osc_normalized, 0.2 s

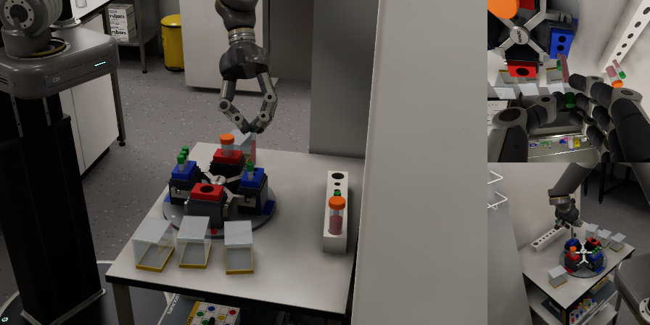R 585 165 1062, 43 -36 -83, 80 58 16, 10, tips 0 -16 175, 30 8 176, 0 17 179, -30 11 176. Base. Camera 1343 -735 1637, -57 65 -50, 76 65 -2

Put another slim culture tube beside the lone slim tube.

[-0.016, -0.001, -0.045, 0.001, -0.002, -0.005, 1.00, 0.000, 0.000, 0.000, 0.000, 0.000, 0.000, 0.000, 0.000, 0.000, 0.000, 0.000, 0.000, 0.000, 0.000, 0.000]
